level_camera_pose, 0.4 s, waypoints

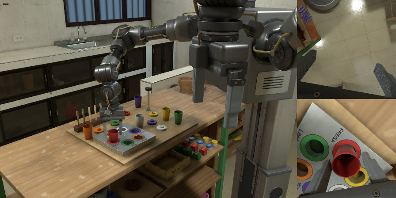R -167 595 1158, 0 100 0, -99 0 -15, 58. L 115 187 461, 0 100 0, 27 0 -96, 110. Base. Camera 677, 0 35 94, 100 0 0
R458649540500600500401500485058 L529547365500600500527500404110 B500500500

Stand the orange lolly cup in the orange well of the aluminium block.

R454641542500600500400500493058
